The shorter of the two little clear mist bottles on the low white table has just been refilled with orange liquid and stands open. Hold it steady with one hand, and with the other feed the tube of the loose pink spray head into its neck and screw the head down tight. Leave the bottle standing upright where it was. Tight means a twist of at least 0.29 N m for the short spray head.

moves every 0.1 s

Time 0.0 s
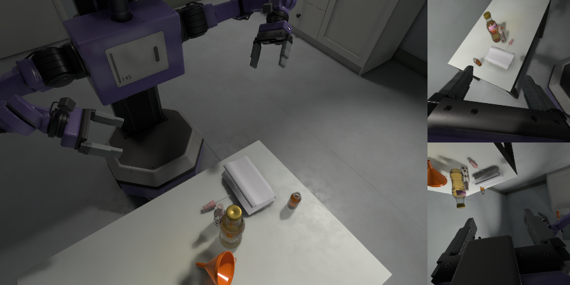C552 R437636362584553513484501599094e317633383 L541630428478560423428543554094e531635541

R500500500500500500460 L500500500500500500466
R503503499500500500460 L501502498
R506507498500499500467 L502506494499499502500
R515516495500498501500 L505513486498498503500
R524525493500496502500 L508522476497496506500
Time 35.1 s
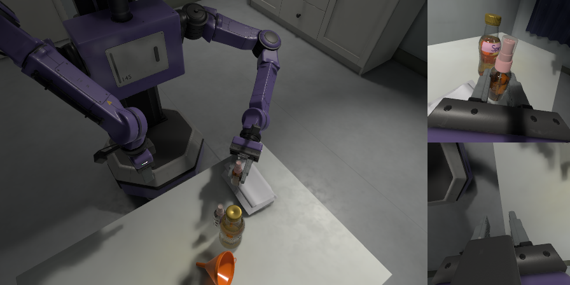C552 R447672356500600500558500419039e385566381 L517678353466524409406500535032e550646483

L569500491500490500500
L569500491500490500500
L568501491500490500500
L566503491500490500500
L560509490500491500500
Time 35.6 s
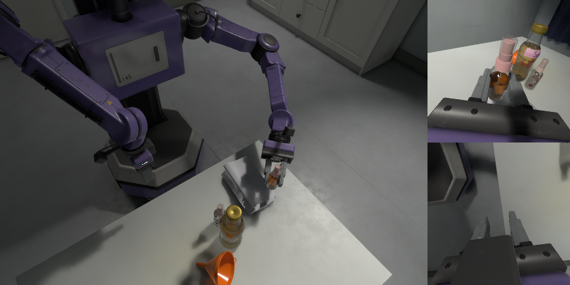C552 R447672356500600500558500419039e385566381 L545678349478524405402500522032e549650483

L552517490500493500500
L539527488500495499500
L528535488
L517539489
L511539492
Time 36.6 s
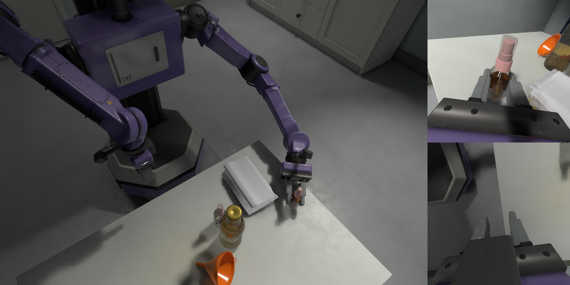C552 R447672356500600500558500419039e385566381 L563700343485524404401501515032e539664470

L500504500
hold
L500501500
hold
hold
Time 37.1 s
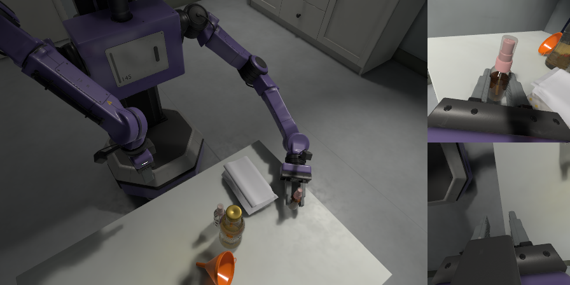C552 R447672356500600500558500419039e385566381 L563701343485524404401501515032e538664469

L500500500
hold
L500500500500500500528
hold
hold
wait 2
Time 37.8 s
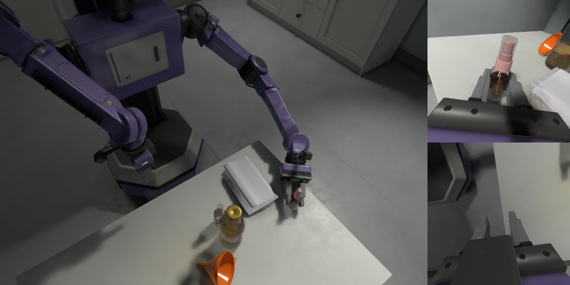C552 R447672356500600500558500419039e385566381 L563701343485524404401501515040e538664469

hold
hold
hold
L500499502
L501498506
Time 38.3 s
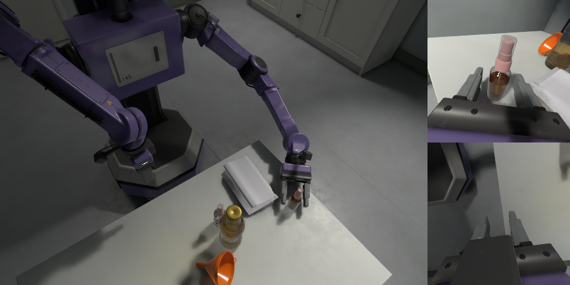C552 R447672356500600500558500419039e385566381 L563701343485524404401501515060e538664469

L502497514
L503494524
L504492534e513493538
L504488542e514490546
L502487544e513489547
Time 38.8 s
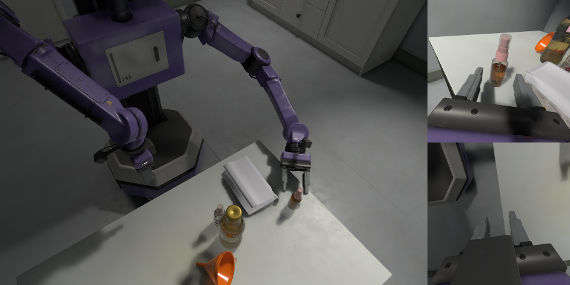C552 R447672356500600500558500419039e385566381 L565698355486524404401501515060e542663481

L499487541e509489544
L497488532e506490536
L496490523e504491526
L496494514
hold
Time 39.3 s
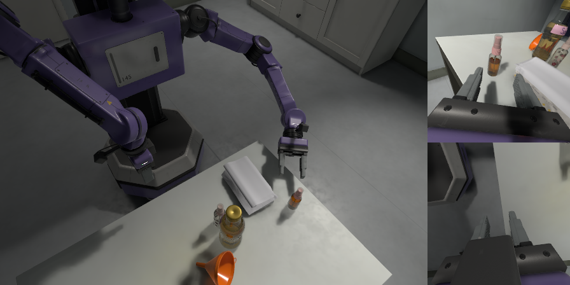C552 R447672356500600500558500419039e385566381 L564694366486524404401501515060e545659495

hold
hold
L500499500
hold
hold
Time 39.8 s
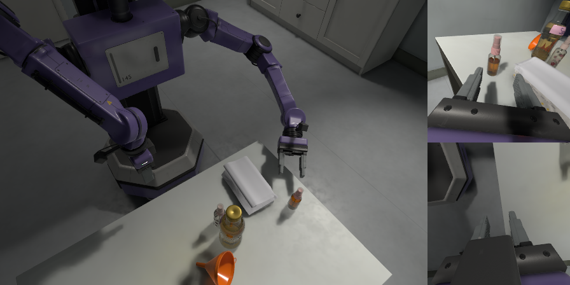C552 R447672356500600500558500419039e385566381 L563694366485524404401501515060e545658496

hold
hold
hold
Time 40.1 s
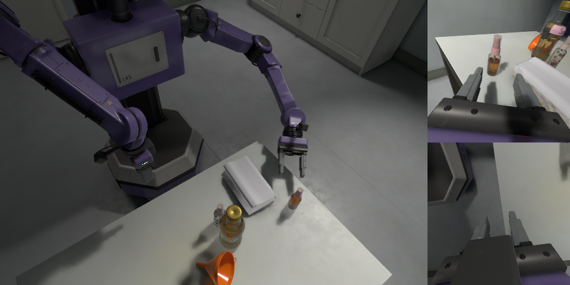C552 R447672356500600500558500419039e385566381 L563694366485524404401501515060e545658496

hold
hold
hold
hold
hold
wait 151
done
